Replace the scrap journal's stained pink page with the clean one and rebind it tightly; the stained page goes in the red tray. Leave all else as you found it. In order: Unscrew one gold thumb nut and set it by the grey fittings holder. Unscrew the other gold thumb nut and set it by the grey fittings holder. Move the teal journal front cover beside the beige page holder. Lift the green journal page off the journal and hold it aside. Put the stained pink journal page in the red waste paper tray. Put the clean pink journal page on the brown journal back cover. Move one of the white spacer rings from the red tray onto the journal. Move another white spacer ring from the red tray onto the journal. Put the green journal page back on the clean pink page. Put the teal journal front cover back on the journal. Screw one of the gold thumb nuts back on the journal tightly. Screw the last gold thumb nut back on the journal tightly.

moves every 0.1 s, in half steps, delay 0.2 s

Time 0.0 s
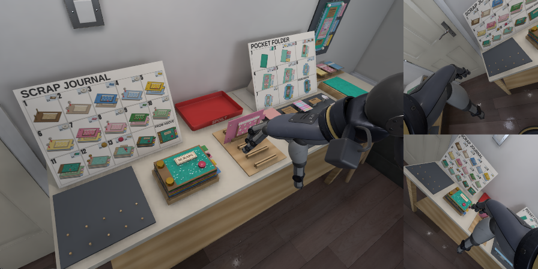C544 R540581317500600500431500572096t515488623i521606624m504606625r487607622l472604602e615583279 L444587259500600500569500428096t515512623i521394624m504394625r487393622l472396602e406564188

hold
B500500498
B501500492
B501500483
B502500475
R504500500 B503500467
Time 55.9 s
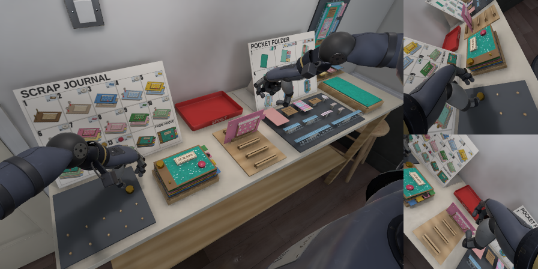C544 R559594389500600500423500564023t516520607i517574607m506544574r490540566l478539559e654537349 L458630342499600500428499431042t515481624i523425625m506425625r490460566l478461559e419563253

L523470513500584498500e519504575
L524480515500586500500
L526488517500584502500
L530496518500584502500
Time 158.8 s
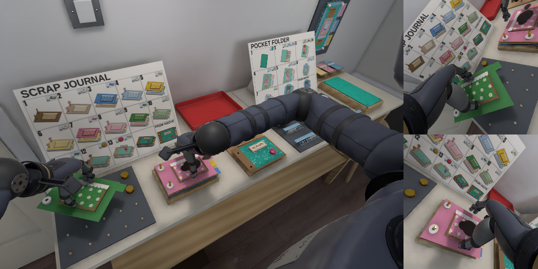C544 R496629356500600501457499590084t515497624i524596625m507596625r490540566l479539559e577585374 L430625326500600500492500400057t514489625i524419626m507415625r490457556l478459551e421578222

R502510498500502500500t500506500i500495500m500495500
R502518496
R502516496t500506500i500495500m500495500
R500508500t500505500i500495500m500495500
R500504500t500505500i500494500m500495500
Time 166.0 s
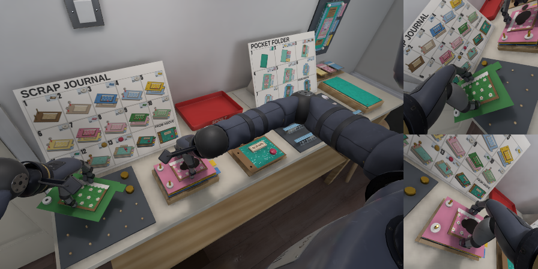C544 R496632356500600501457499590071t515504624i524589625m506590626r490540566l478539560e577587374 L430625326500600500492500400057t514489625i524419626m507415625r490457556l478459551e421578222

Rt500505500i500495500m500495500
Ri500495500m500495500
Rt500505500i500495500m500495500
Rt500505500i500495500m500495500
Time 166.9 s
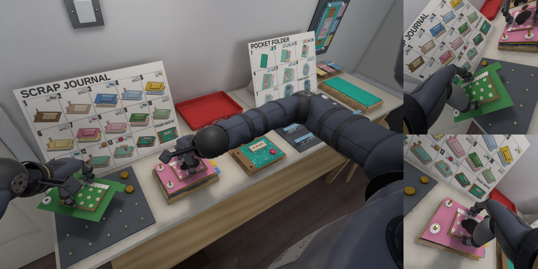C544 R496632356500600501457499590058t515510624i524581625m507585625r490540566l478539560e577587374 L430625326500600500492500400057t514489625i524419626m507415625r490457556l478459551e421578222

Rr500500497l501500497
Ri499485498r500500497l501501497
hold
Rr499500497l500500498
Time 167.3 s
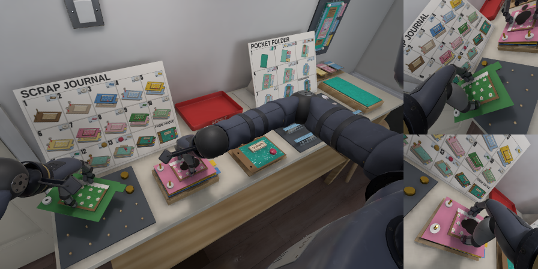C544 R496632356500600501457499590057t515510624i524580625m507585625r491540562l479539556e577587374 L430625326500600500492500400057t514489625i524419626m507415625r490457556l478459551e421578222

Rr499500497l500500498
hold
hold
Rr500501498l500501498
hold
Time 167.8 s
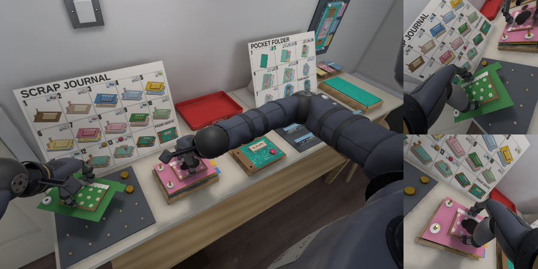C544 R496632356500600501457499590057t515510624i524580626m507585625r490541557l479540552e577587374 L430625326500600500492500400057t514489625i524419626m507415625r490457556l478459551e421578222

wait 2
R500500500500502500500r500502499l500501499
R500496500
R500492500
R500484500
R500480498500502500500
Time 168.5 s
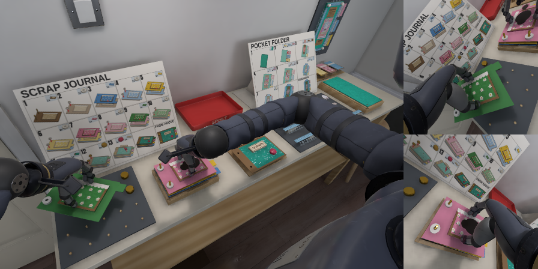C544 R496632356500600501458499591057t514510624i524580626m507585625r490542556l478542551e577587374 L430625326500600500492500400057t514489625i524419626m507415625r490457556l478459551e421578222

R500478500
R500478500500500500500
R502476500
R502476500
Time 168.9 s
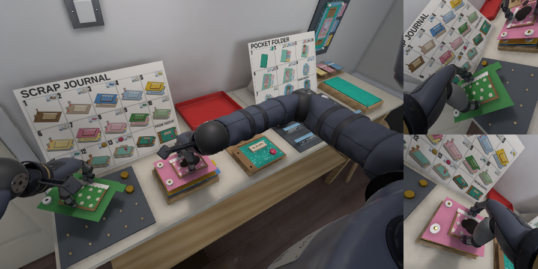C544 R496627356500600501458499591057t514510624i524580626m507585625r490542556l478542551e576585374 L430625326500600500492500400057t514489625i524419626m507415625r490457556l478459551e421578222

R500480500
R500482500
R500486500
R500492500
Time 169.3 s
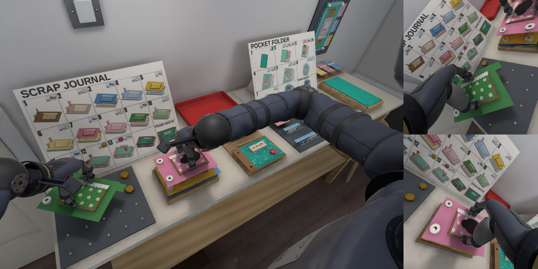C544 R496623356500600501458499591057t514510624i524580626m507585625r490542556l478542551e576583374 L430625326500600500492500400057t514489625i524419626m507415625r490457556l478459551e421578222

R500496500
Re502494502
hold
hold
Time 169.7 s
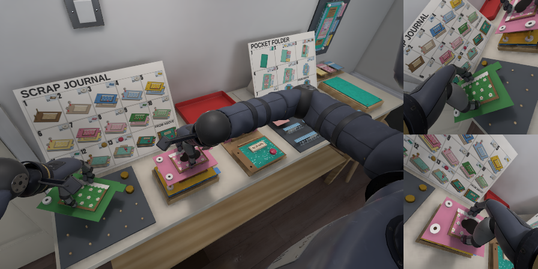C544 R496622356500600501458499591057t514510624i524580626m507585625r490542556l478542551e576582375 L430625326500600500492500400057t514489625i524419626m507415625r490457556l478459551e421578222

R505496507
R510490517
R516482532
R521476543
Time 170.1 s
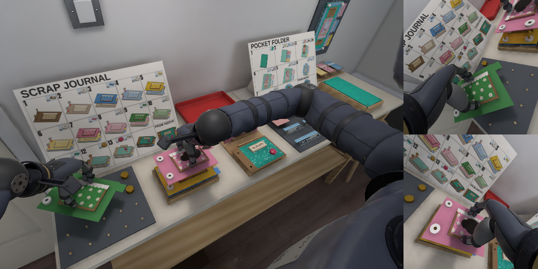C544 R497621357500600501458499591057t514510624i524580626m507585625r490543556l478542551e577581375 L430625326500600500492500400057t514489625i524419626m507415625r490457556l478459551e421578222

R527468558
R532464570500502500500e555470513
R537466579e561472511
R536470583
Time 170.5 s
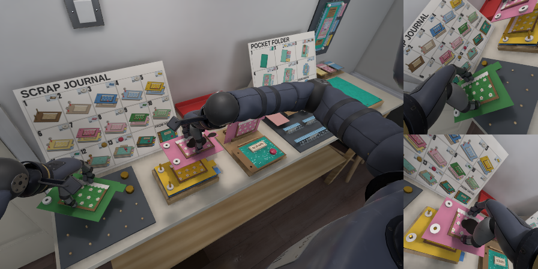C544 R502615369500600501458499591057t514510624i524580626m507585625r490543556l478542551e587577378 L430625326500600500492500400057t514489625i524419626m507415625r490457556l478459551e421578222

R534478589
R533486595
R532494601
R530502602
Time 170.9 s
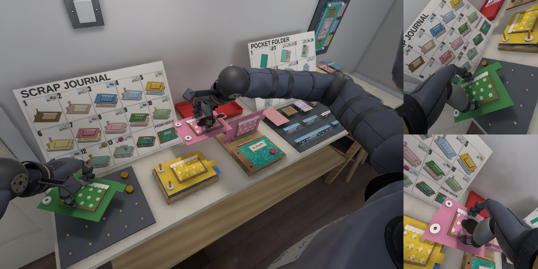C544 R510610388500600501459499591057t514510624i524580626m507585625r490543556l478542551e599575379 L430625326500600500492500400057t514489625i524419626m507415625r490457556l478459551e421579222

R526510598
R523518593e518502498
R518530589e508504499
R514540582
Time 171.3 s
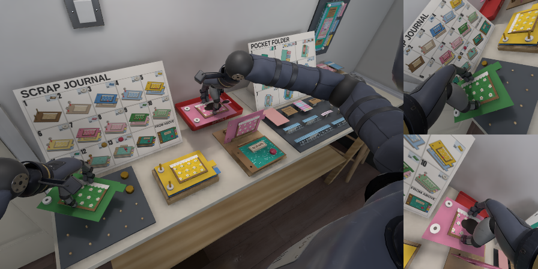C544 R515612409500600500459500591057t514510624i524580626m507585625r490543556l478542551e606575378 L430625326500600500492500400057t514489625i524419626m507415625r490457556l478459551e421578222

R511548578
R509548578
R507550575
R506548571
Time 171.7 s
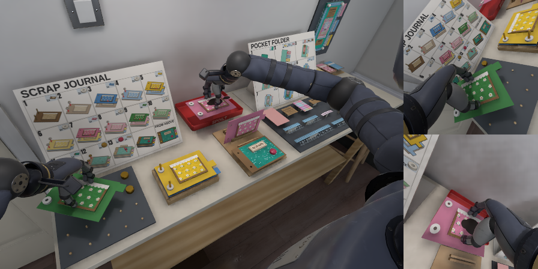C544 R518621427500600500459500591057t514510624i524580626m507585625r490543556l478542551e605578378 L430625326500600500492500400057t514489625i524419626m507415625r490457556l478459551e421578222

R504544563
R504536551
R502524536
R499514522
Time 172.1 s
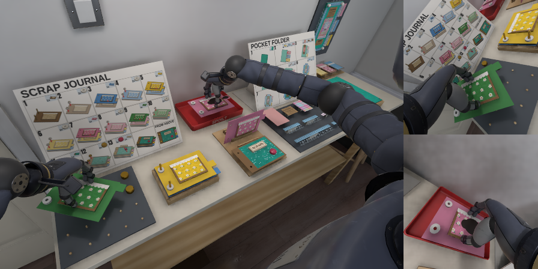C544 R519630441500600500459500591057t514510624i524580626m507585625r490543556l478542551e600582378 L430625326500600500492500400057t514489625i524419626m507415625r490457556l478459551e421578222

R501506510
hold
hold
hold
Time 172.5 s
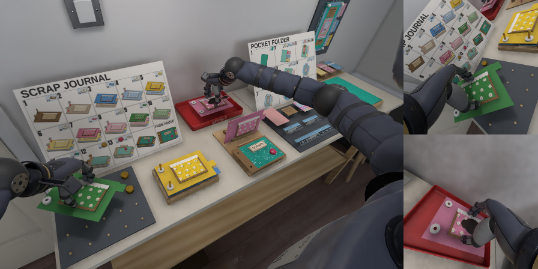C544 R520632444500600501459499591057t514510624i524580626m507585625r490543556l478542551e598583378 L430625326500600500492500400057t514489625i524419626m507415625r490457556l478459551e421578222

R500506498
R500514498
R500526498
R500534498e496508500
R500534498
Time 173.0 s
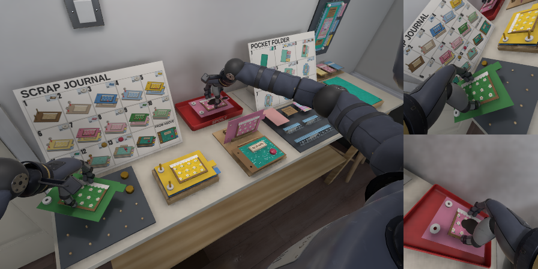C544 R520634444500600501459499591057t514510624i524580626m507585625r490543556l478542551e598584377 L430625326500600500492500400057t514489625i524419626m507415625r490457556l478459551e421578223

R500528500
R500520500
R500510500
hold
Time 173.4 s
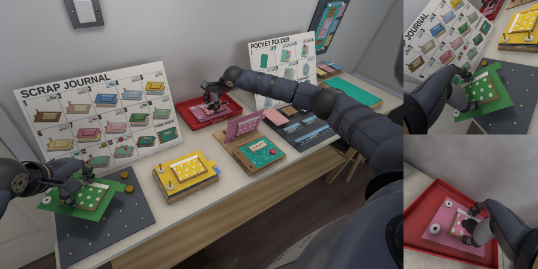C544 R520641444500600501459499591057t514510624i524580626m507585625r490543556l478542551e597586377 L430625326500600500492500400057t514489625i524419626m507415625r490457556l478459551e421578222

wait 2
Rt502527495i499487498m499486497r500500501l500500501
Rt501514499i499496500m500494499r500500503l501498502
Rt501499500i500507500m500502500r500498508l501498505
Rt500493500i500510500m500506500r500498506l501498507
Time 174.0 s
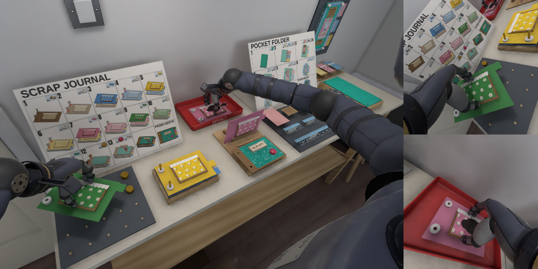C544 R519642444500600501459499591057t515510624i524580626m507585625r490542557l478541551e597586377 L430625326500600500492500400057t514489625i524419626m507415625r490457556l478459551e421578222

Rt500491500i500511499m500506500r500499503l500499506
Ri500506500m500504500r500500502
Rt500498500i500501500r500500502l500500502
hold
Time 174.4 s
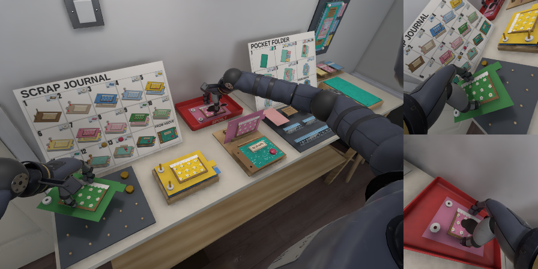C544 R519642444500600501459499591073t515503625i524591625m507591625r490541563l479539558e597586377 L430625326500600500492500400057t514489625i524419626m507415625r490457556l478459551e421578222

Rr500500502
hold
R500496500
R500490500
R500470500
R502444500
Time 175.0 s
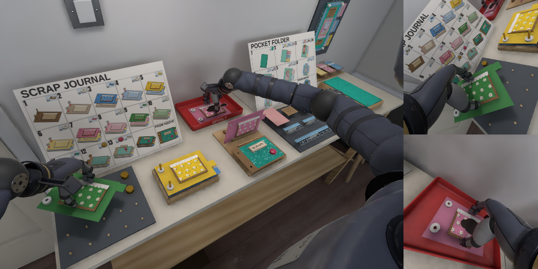C544 R519641444500600501459499591072t515503625i524590626m507591625r490541566l479539560e597586377 L430625326500600500492500400057t514489625i524419626m507415625r490457556l478459551e421578222

R502432500
R500442500
R498462500
R500484500
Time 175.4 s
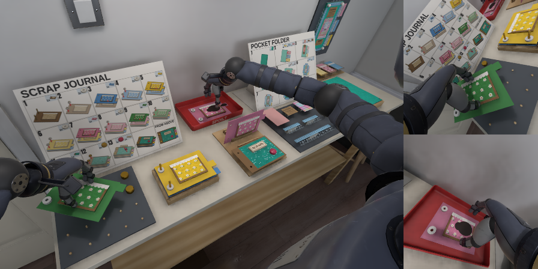C544 R520629444500600501459499591072t515503625i524590626m507591625r490541566l479539560e598581378 L430625326500600500492500400057t514489625i524419626m507415625r490457556l478459551e421578222

hold
hold
hold
R508494497498500502500t500503500i500497500m500496500
R519488494497500506500t500511500i500489500m500488500
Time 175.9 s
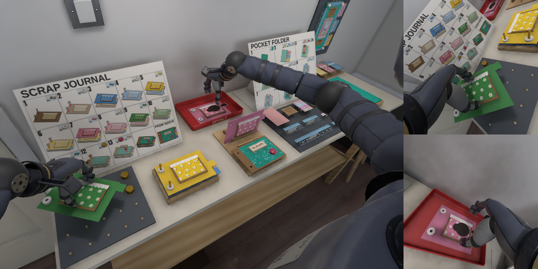C544 R520627444500600501459499591072t515503625i524590626m507591625r490541566l479539560e598581378 L430625326500600500492500400057t514489625i524419626m507415625r490457556l478459551e421578222

R533476490495498511500i500489500m500488500
R546468483492498517500t500510500i500489500m500488500
R563456479487498525500t500510500i500489500m500489500e590490489
R576450475484496528500t500509500i500495500m500495500
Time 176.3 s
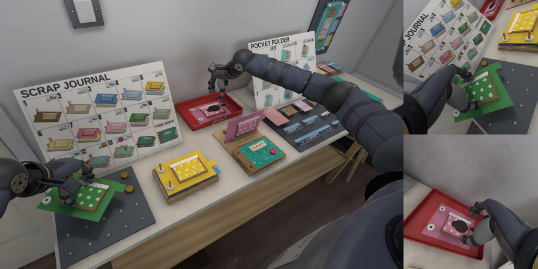C544 R526622442492600497458499591050t515514625i524579626m507578625r490541566l479539560e608580378 L430625326500600500492500400057t514489625i524419626m507415625r490457556l478459551e421578222

R582444474484496530500t500499500i500498500
R584448472484496532500t501506499i500495499m500495499l500500499
R584458472482494534500t500503500i500497500m500498500l501500500
R582470474482494534500t501510498i499495499m499496499r500500499l500500499
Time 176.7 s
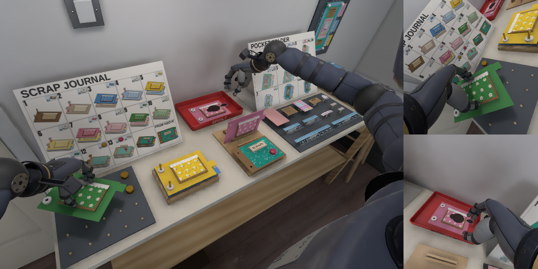C544 R541611436471595486456499590038t515519625i524572626m507572625r490541566l479539559e630579372 L430625326500600500492500400057t514489625i524419626m507415625r490457556l478459551e421578223

R580484475482496534500t500501500i500501500m500501500r500500501l500500501
R578496475482496534500i500501500
R576506475482494534500r500500501
R571514476484496534500
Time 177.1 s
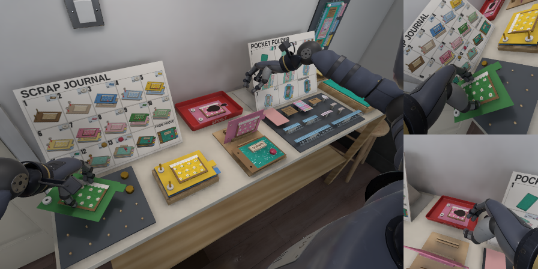C544 R558607430449582474453500588030t515525624i524570625m506570625r490540566l478539560e647579362 L430625326500600500492500400057t514489625i524419626m507415625r490457556l478459551e421578222

R569518476484496534500
R563520475484496532500
R549520478485496526500
R533520478487496523500
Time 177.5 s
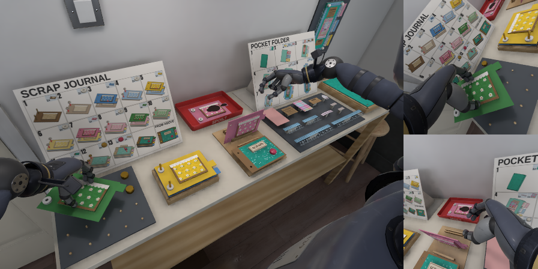C544 R572610424432564463451498587031t515524624i524570625m507570625r490540566l478539560e658580353 L430625326500600500492500400057t514489625i524419626m507415625r490457556l478459551e421578222

R513522477492498517500
R498522480495500511500
R486520482
R482516486
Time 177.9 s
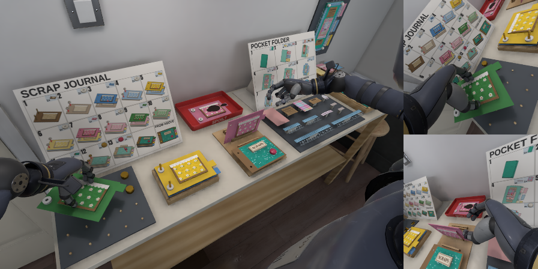C544 R575614419425552459450497587031t515524624i524570625m507570625r490540566l478539560e661580349 L430625326500600500492500400057t514489625i524419626m507415625r490457556l478459551e421578222

R483512490
R489506493
R495504495
hold
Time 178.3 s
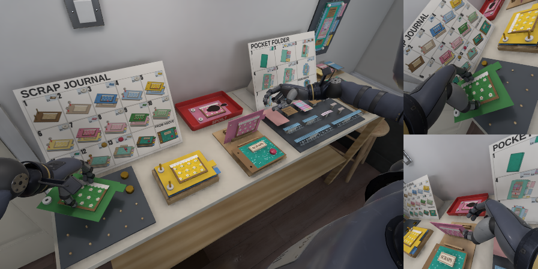C544 R572616417425552458450497587031t515524624i524570625m507570625r490540566l478539560e661581349 L430625326500600500492500400057t514489625i524419626m507415625r490457556l478459551e421578222

R500500500
hold
R496500498t500504500i500496500m500497500
R481512490t500505500m500496500e498496504
R466524482i500495500m500496500
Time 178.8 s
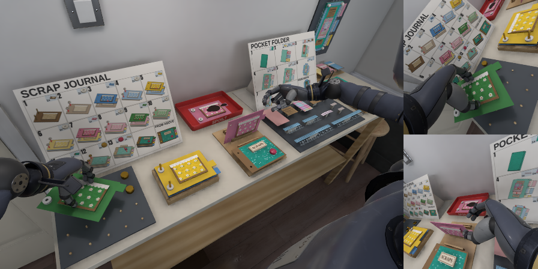C544 R572616417425552458450497587030t515524624i524570625m507570625r490540566l478539560e661581349 L430625326500600500492500400057t514489625i524419626m507415625r490457556l478459551e421578223

R462524481t500504500i500495500m500496500
R468522482t500504500i500495500m500496500
R483512490i500495500m500496500
Rt500504500i500495500m500496500
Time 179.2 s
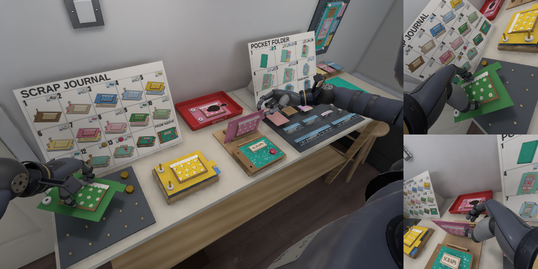C544 R565621413425552458450497587019t515530624i524563625m507564625r490540566l478539560e660582350 L430625326500600500492500400057t514489625i524419626m507415625r490457556l478459551e421578222

Rt500504500i500495500m500496500
Ri500495500m500496500
Rt499504500i500495500m500496500
Rt499504500i500495500m500496500
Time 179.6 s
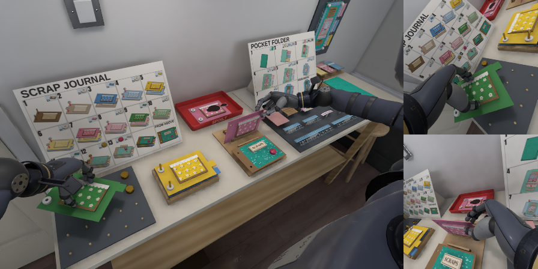C544 R564622412425552458450497587009t516535624i524557625m507560625r490540566l478539560e659582350 L430625326500600500492500400057t514489625i524419626m507415625r490457556l478459551e421578222

Rt500504500i500495500m500496500
Rt500504500i500496500m500495500
Rt500501500i500499499m500495500
Rt500502499i499497499m499500500
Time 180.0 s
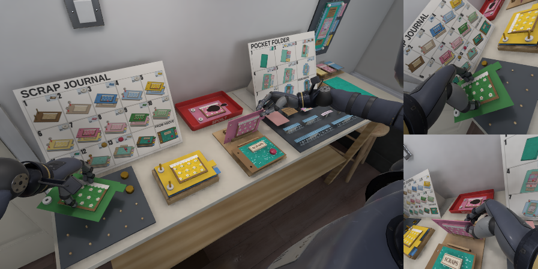C544 R564622412425552458450497587001t515538625i524553626m507555625r490540566l478539560e659582350 L430625326500600500492500400057t514489625i524419626m507415625r490457556l478459551e421578223

Rt501510496i498494497m499498498r500500498l500500498
Rt502518493i498491496m499495496r500500497l501500497
R500494500t503522491i497488495m500492495
R500486500r500500497l501501497
R500474500t502520492m499493497r500500497
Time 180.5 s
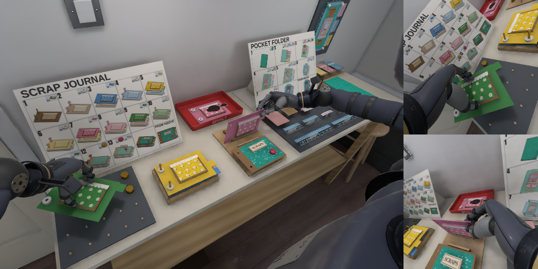C544 R564622412425552458450498587000t515539624i524552625m506553624r490540564l479539558e660582350 L430625326500600500492500400057t514489625i524419626m507415625r490457556l478459551e421578222

R498464498l501500498
R493456495494500497500r500500497l500500498
R483458488487500492500
R463464473474500483500t503520492r499500497l500500498
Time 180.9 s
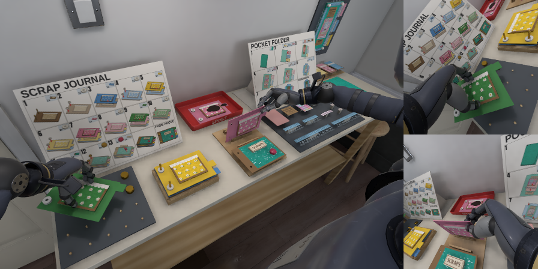C544 R564616412425552458450498587000t515540624i524551625m505552624r491540561l479540555e660580350 L430625326500600500492500400057t514489625i524419626m507415625r490457556l478459551e421578222

R446472461463502473500
R429480453452504466500r500501498l500501498
R422488448442508461500
R418498444439508456500
